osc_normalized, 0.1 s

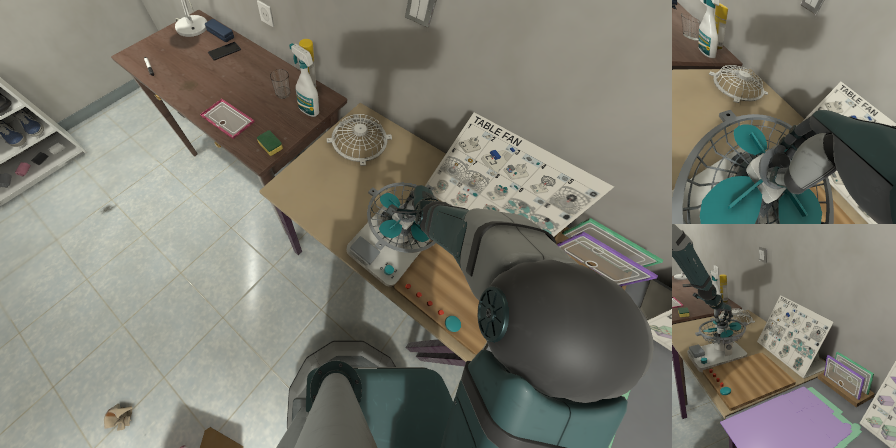R 146 603 189, -17 9 -98, 41 91 1, 21, tips 15 28 124, 22 62 125, 4 66 123. Base. Head 90 65. Camera -61 235 884, 0 42 -91, 100 0 0

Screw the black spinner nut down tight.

[0.000, 0.000, 0.000, 0.000, 0.000, 0.000, 0.86, -0.029, -0.086, 0.042, 0.004, 0.054, 0.027, -0.001, 0.033, 0.012, 0.000, 0.000, 0.000, 0.000, 0.000]
